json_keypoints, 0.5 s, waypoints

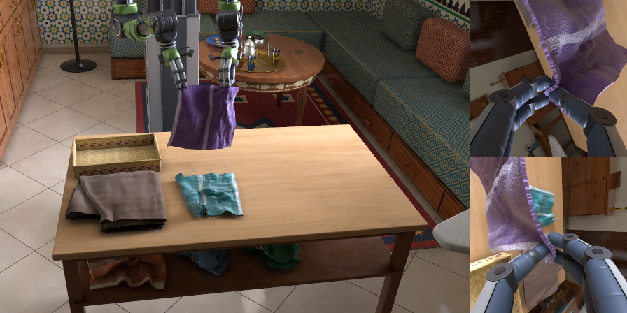R 538 -65 307, 75 17 -64, 65 -1 76, 0, tips 0 -6 147, 12 7 148, -12 7 148. L 550 98 307, 71 -28 -64, -46 50 -73, 0, tips 0 9 146, 12 -5 148, -12 -5 147. Base. Camera 2194 -338 1036, -82 24 -52, 25 97 5
{"right": {"points": [447.6, -85.8, 383.3, 531.2, -65.3, 299.1, 544.2, -65.6, 314.3], "thumb": [0.0, -6.4, 147.2], "index": [11.5, 7.4, 147.9], "middle": [-11.5, 6.8, 147.9]}, "left": {"points": [464.4, 131.4, 383.7, 545.5, 102.6, 299.4, 554.7, 92.5, 314.0], "thumb": [0.0, 8.9, 145.9], "index": [11.5, -5.3, 148.4], "middle": [-11.5, -5.5, 146.7]}, "base": [0.0, 0.0, 0.000]}

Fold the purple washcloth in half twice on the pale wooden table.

{"right": {"points": [448.3, -77.9, 383.5, 531.7, -57.8, 299.0, 545.1, -58.0, 314.6], "thumb": [0.0, 5.8, 141.9], "index": [11.5, -1.1, 144.3], "middle": [-11.5, -1.9, 144.5]}, "left": {"points": [465.1, 139.6, 382.4, 546.1, 110.2, 298.3, 555.3, 100.2, 313.0], "thumb": [0.0, 0.6, 142.5], "index": [11.5, 3.4, 144.4], "middle": [-11.5, -0.4, 144.6]}, "base": [10.5, 82.2, -0.057]}
